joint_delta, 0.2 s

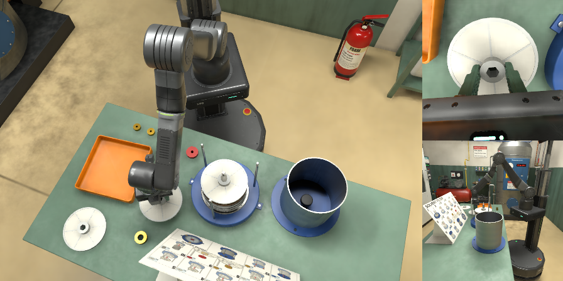R joints 24 53 81 0 46 -23, 523 -279 50, -1 1 -100, 2 100 1, 39. Torso joints 466. Base. Camera 917 -111 1170, -45 4 -89, 20 98 -6

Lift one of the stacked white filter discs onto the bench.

R500519502499477500485 B500500500
